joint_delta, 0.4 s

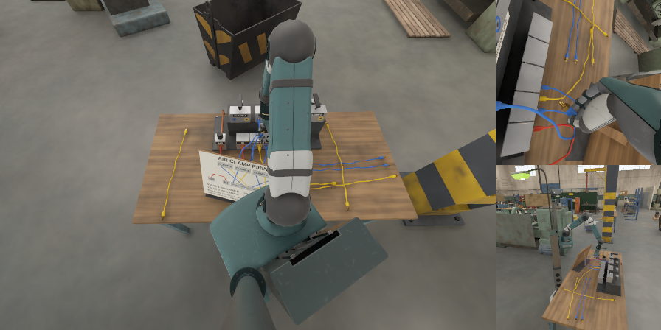R joints 27 45 108 43 124, 450 -180 1046, 32 39 -86, -83 -32 -46, 8, tips 15 34 124, 21 59 125, 4 55 125. Torso joints 880. Base. Head -29 63. Camera -4 143 1811, 40 -22 -89, -48 -88 0

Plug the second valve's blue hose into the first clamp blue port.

R397569369530374492t502522491i500486495m500491496 B500500500 E500500
